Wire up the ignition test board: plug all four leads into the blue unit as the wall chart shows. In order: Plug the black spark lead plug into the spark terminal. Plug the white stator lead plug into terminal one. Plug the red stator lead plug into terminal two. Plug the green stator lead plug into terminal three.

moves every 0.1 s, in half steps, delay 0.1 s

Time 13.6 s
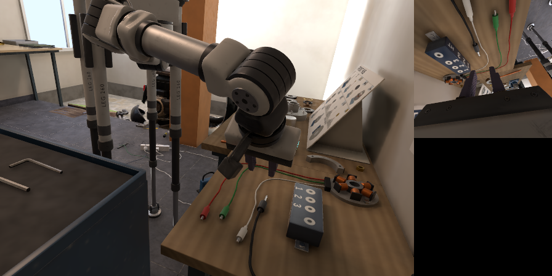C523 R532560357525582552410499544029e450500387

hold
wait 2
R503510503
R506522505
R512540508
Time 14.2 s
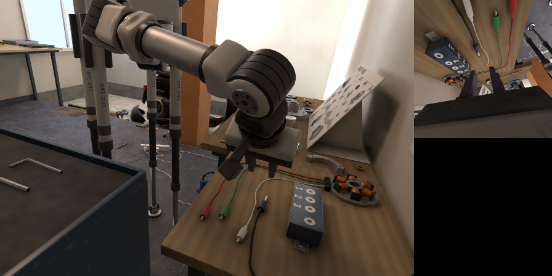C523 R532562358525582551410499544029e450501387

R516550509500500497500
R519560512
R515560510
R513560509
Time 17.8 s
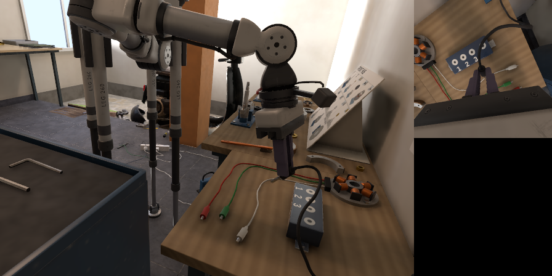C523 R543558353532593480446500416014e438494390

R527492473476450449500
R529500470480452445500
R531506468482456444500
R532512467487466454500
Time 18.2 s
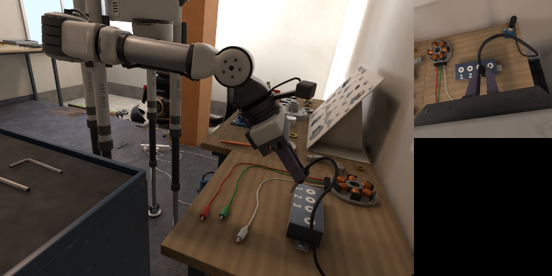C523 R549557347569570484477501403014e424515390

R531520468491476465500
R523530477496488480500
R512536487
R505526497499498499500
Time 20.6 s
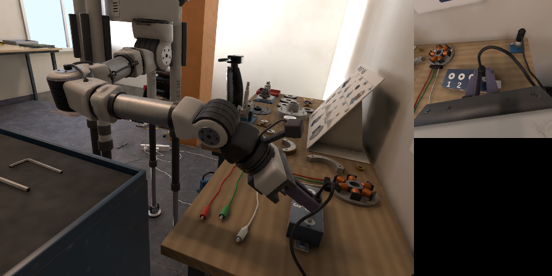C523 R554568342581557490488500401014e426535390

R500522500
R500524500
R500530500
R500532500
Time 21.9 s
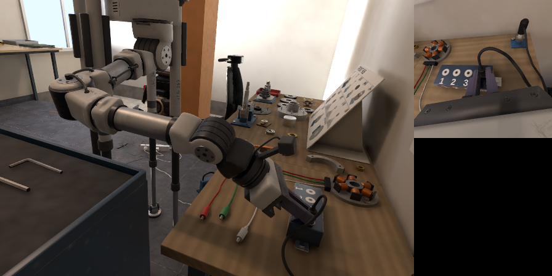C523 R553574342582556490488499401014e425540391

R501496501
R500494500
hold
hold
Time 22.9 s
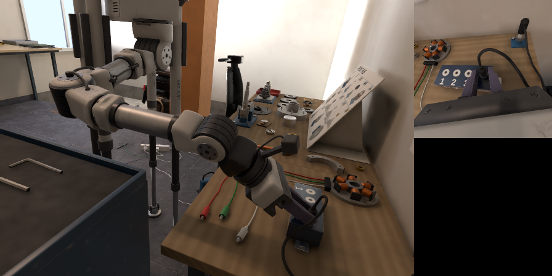C523 R553574342581557490488500401024e426538390

hold
hold
hold
R499502501
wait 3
R490488502
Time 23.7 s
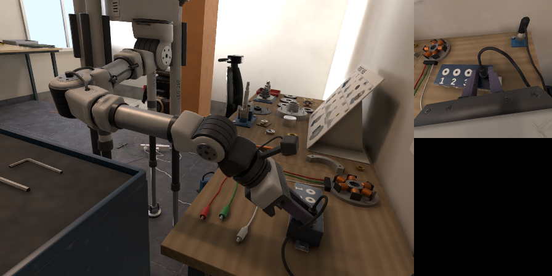C523 R553574342581557490488500401024e426539391

R482476503500498503500
R472470502501490523500
R467472501504480544500
R465474501502472561500
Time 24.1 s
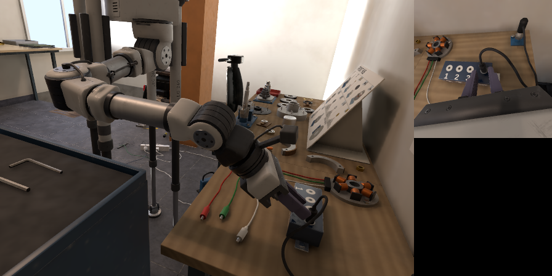C523 R548569342572569496495499400024e427529389

R465480501500468567503
R466484502497466567500
R467486501493464566500
R466490499487460563500
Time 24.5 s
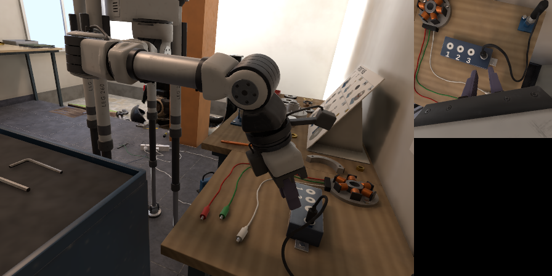C523 R541566343534594506519500402027e444511385

R466490499484458561500
R466492499478456558500
R467494498475452555500
R464498498472450550500
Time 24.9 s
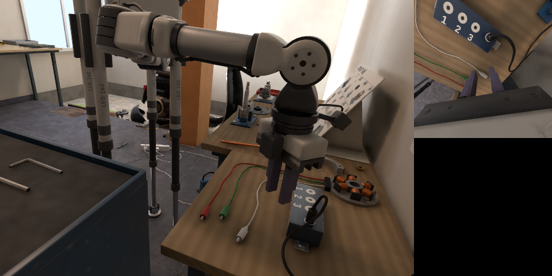C523 R535564342493600495549499413027e458501387

R464500498470450546500
R463504499467448540500
R466510499467448535500
R470520498469452526500
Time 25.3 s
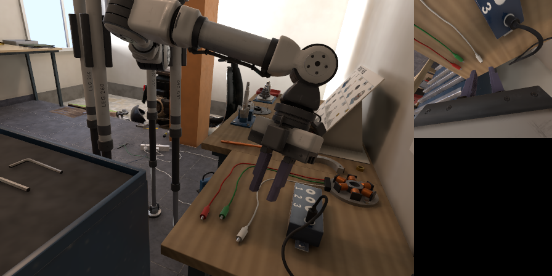C523 R527565342472590466577500436027e459493389

R477528499476460519500e476498500
R489532501485476511500e478526491
R496534502493488505500
R500526500
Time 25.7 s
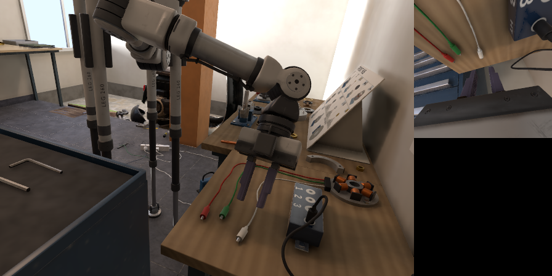C523 R524571342473582450588500453027e455496388

R500516500
hold
hold
hold
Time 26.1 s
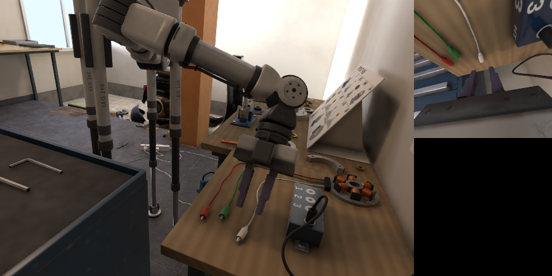C523 R524573342473582450588500453027e456497388

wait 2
R497510495
R494520489500502500500
R492538488499506499500
R492548488497508500500
R494548492
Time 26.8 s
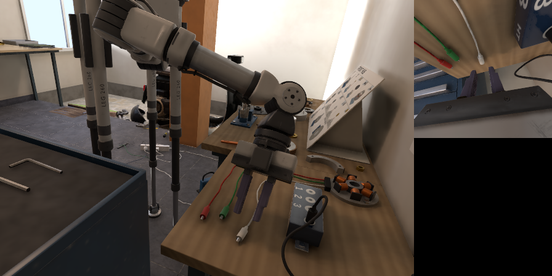C523 R523578340472582450587500451027e457501387

R497538497500502500500
R500522500
R500512500
hold
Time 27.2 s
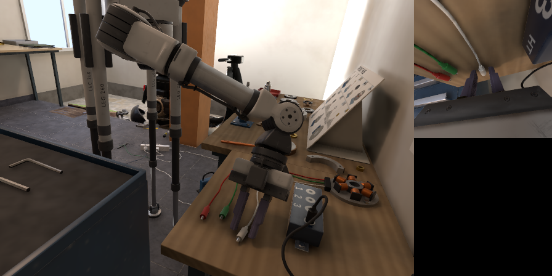C523 R523585339471582450586500449027e457504386

R500502500
R500502500500500500473
hold
hold
hold
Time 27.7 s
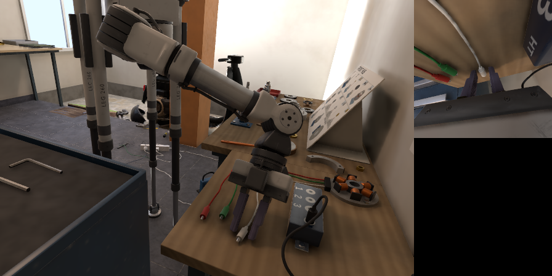C523 R523585339471582450586500449017e457504386

hold
hold
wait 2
R503488503
R510472506503504500500
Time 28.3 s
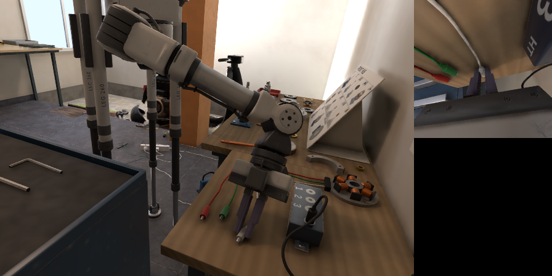C523 R523585339471582450586500449011e457504386

R519448512508516494500
R524436516518528486500
R528434520527540478500
R531442519531548471500
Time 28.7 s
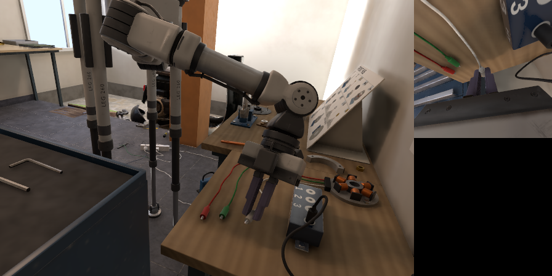C523 R527573342471589465576499435011e459500387

R535454523532550464500
R535462523530548460500
R537470525528546456500
R540476524527546452500
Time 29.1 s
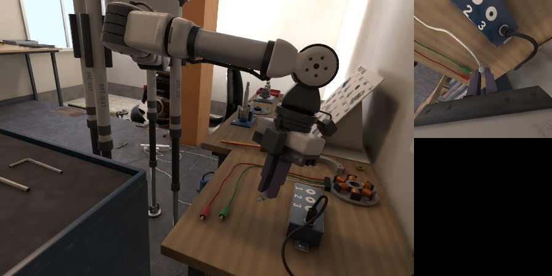C523 R535565347490599493549499413011e457503386

R541486526522544448500
R543490527519540445500
R544496528515538441500
R547498528510536440500
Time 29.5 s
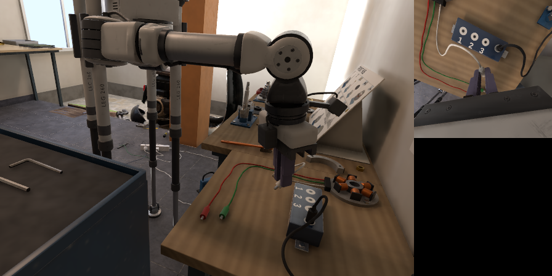C523 R543562353528596506521500402011e444511386

R549502530507534437500
R550502531505532437500
R552506532499530438500e432592520
R556506536496526441500e446590522
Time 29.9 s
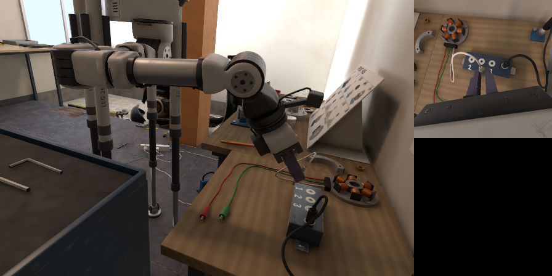C523 R553562359566575498497499400011e428526388

R558512538497518455500
R552518535498510472500
R538528526498504487500
R519532514
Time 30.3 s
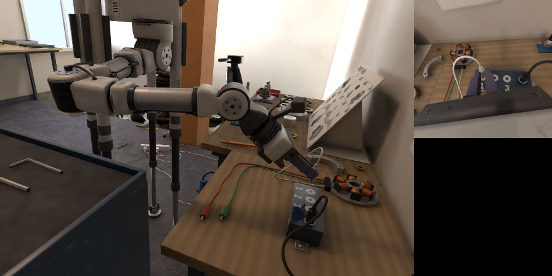C523 R563566366581558490488500401011e427537390

R507526504
R500516500500500500500
hold
hold
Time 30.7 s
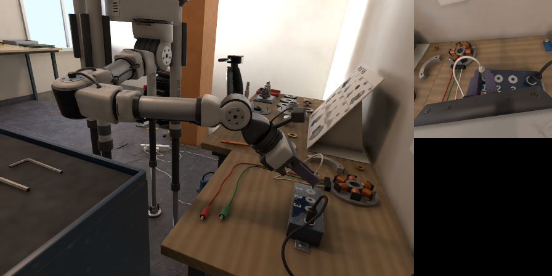C523 R564569366581557490488500401011e427539390

R500500500
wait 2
R500504500
R499508499
R499510499
R499508499
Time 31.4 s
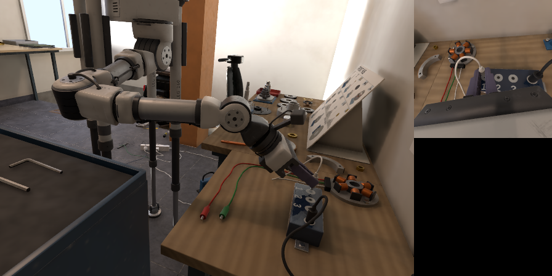C523 R564571366581557490488500401011e427540390

R500510500
R500512500
R500518500
R500524500
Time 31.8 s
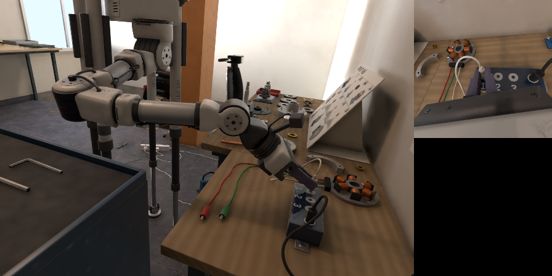C523 R564572366582557490488500401011e427541391

R500528500
R500530500
hold
hold
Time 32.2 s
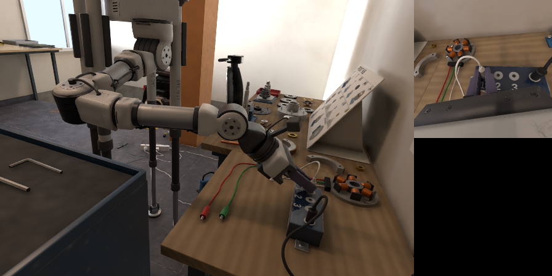C523 R564574366583555490488499401011e427542391

R501514501
R501506501
R501500501
R500496500
R500494500
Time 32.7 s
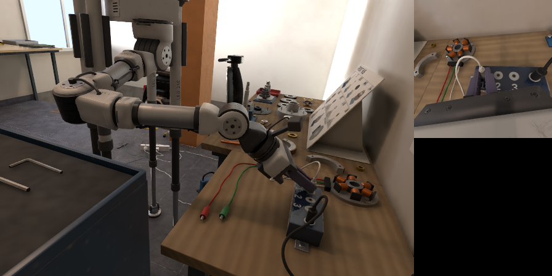C523 R564574366582557490488500401011e427541391

hold
hold
R500498500
R500500500499500499510
hold
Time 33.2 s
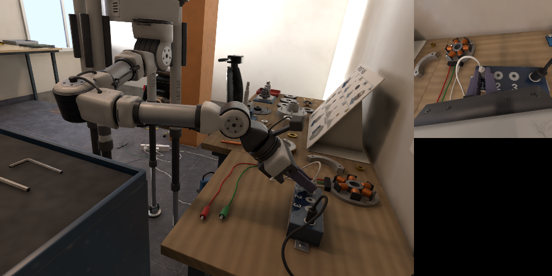C523 R564574366581558490488500401011e427541391

hold
R500500500501500499500
hold
hold
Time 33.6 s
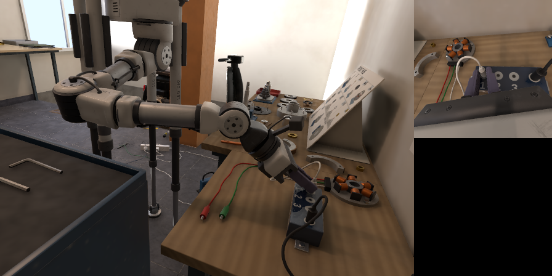C523 R564573366581557490488500401021e427541391

hold
hold
R490490502
R477476501500500503500
R456464498501492517500
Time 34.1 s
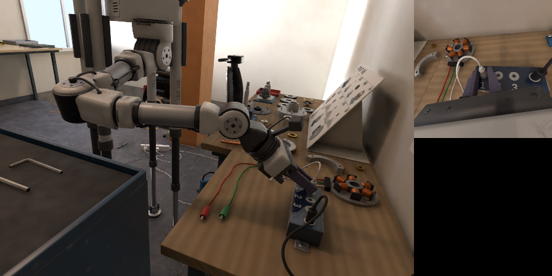C523 R562572366581557490488500401021e425540391

R437462495503484532500
R430470492503474548500
R431480490501468559505
R437488490497462564500
